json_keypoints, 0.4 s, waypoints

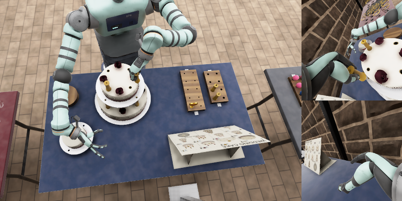R 703 -308 163, 4 86 -50, 100 -4 0, 81, tips 13 -1 104, 18 79 105, 3 128 86. L 528 -64 352, -1 1 -100, -50 87 1, 12, tips 13 -25 105, 17 -49 106, 4 -50 105. Base. Camera 960 -204 1117, -35 19 -92, 37 93 5
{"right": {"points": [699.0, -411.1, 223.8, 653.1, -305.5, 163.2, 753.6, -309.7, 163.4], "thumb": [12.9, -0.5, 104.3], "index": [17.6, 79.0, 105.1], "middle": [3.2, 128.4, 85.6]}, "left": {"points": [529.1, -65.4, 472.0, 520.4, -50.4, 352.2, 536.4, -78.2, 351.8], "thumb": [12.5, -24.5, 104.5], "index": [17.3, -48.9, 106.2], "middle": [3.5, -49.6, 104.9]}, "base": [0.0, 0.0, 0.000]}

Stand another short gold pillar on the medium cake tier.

{"right": {"points": [699.2, -411.0, 223.8, 653.3, -305.4, 163.2, 753.8, -309.5, 163.3], "thumb": [13.0, -0.4, 104.4], "index": [17.7, 78.1, 105.4], "middle": [3.2, 128.2, 85.7]}, "left": {"points": [526.7, -100.1, 469.9, 521.7, -91.5, 349.9, 531.6, -108.8, 350.0], "thumb": [14.8, -42.4, 98.7], "index": [16.4, -35.0, 101.1], "middle": [3.8, -45.0, 103.0]}, "base": [0.1, 0.0, 0.000]}
